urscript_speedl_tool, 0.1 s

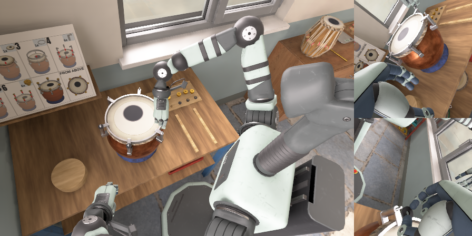R 34 698 428, 1 100 0, 1 0 -100, 7, tips 14 25 91, 15 51 92, 5 37 54, -9 36 48. L -105 690 130, 3 100 0, 9 0 -100, 43, tips 13 -12 105, 20 -67 105, 5 -67 105, -8 -34 55. Base. Camera 1012, 11 83 54, 99 -13 0

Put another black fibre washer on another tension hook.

speedl(in_tool([-0.014, 0.047, 0.053, 0.06, 0.04, -0.14]), a=5) # right
rq_move(255) # right
set_thumb([0.000, 0.000, 0.000]) # right
set_index([0.000, 0.000, 0.000]) # right
set_middle([0.000, 0.000, 0.000]) # right
set_ring([0.000, 0.000, 0.000]) # right
speedl(in_tool([0.000, 0.000, 0.000, 0.00, 0.00, 0.00]), a=5) # left
rq_move(119) # left
set_thumb([0.000, 0.000, 0.000]) # left
set_index([0.000, 0.000, 0.000]) # left
set_middle([0.000, 0.000, 0.000]) # left
set_ring([0.000, 0.000, 0.000]) # left
set_base([0.000, 0.000, 0.00])
